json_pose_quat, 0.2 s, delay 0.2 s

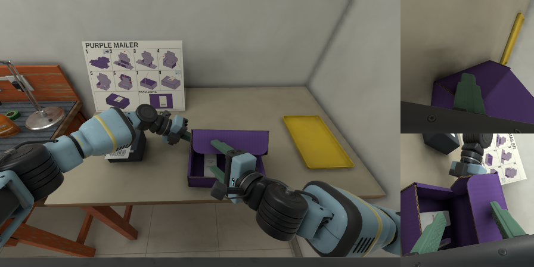R 435 -41 157, 79 48 -37, 43 -2 90, 71. L 584 11 44, -2 -83 -55, -1 -55 83, 0. Base. Head 0 49. Camera 170 0 554, 66 0 -75, 0 -100 0
{"right": {"position": [0.435, -0.041, 0.157], "rotation": [0.213, 0.490, 0.667, 0.519], "gripper": 0.071}, "left": {"position": [0.584, 0.011, 0.044], "rotation": [0.472, 0.882, -0.011, -0.005], "gripper": 0.000}, "base": [0.000, 0.000, 0.000], "head": [0.000, 0.849]}

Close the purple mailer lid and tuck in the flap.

{"right": {"position": [0.405, -0.038, 0.117], "rotation": [0.171, 0.572, 0.682, 0.423], "gripper": 0.070}, "left": {"position": [0.583, 0.011, 0.043], "rotation": [0.472, 0.881, -0.011, -0.006]}}
